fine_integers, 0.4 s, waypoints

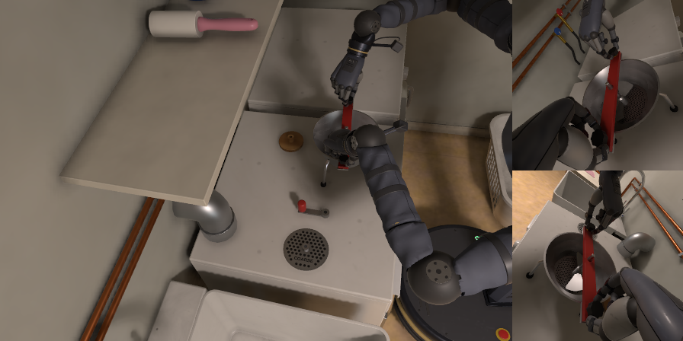R 487 -290 1018, 0 -1 -100, 54 84 -1, 11, tips 14 28 124, 15 64 124, 6 44 66, -9 40 59, -21 40 53. L 512 -68 1017, 1 1 -100, -46 89 0, 10, tips 15 -30 123, 15 -65 125, 6 -44 68, -10 -41 60, -21 -40 54. Base. Camera 591 599 1915, 15 -57 -81, -99 -7 -13
48729,-29036,101804,-8859,-30111,100,1084,1376,2820,12386,1540,6422,12449,613,4385,6625,-942,4020,5944,-2109,3981,5342,51234,-6774,101735,-7436,30421,78,1022,1479,-2960,12322,1494,-6547,12494,645,-4418,6762,-978,-4051,5995,-2096,-3982,5388,0,0,0

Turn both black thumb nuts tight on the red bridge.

48555,-28974,101698,-18799,-25172,134,0,1755,4088,12084,1658,5524,12185,615,4485,6277,-993,4069,5737,-2106,4080,5177,51260,-6803,101836,3642,31163,4,0,1523,-3965,12039,1719,-5111,12093,650,-4420,6313,-976,-4159,5716,-2115,-4089,5187,-1,0,0
